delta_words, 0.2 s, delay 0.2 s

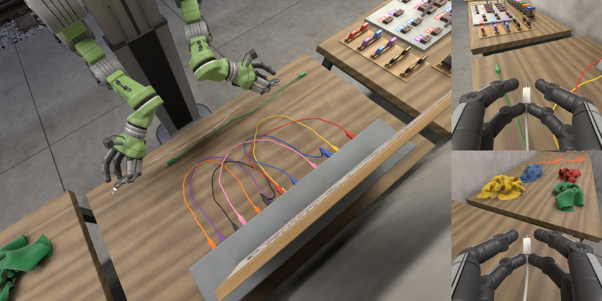R -384 574 194, -45 49 -74, -86 -2 51, 20, tips 18 -18 146, 18 18 146, -18 9 143, -18 -9 143. L 105 573 546, 84 50 18, 20 1 -98, 21, tips 18 18 147, 18 -18 146, -18 -9 144, -18 9 144. Base. Camera 710, -9 90 43, 100 10 0

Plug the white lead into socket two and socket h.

R right 75 up 15 near 46 ccw 18 tipleft 1 open 1t500500500i500500500m500483491r500517491 L right 18 up 14 near 85 tipnear 1 cw 18i500500500m500517491r500483491 B500500500
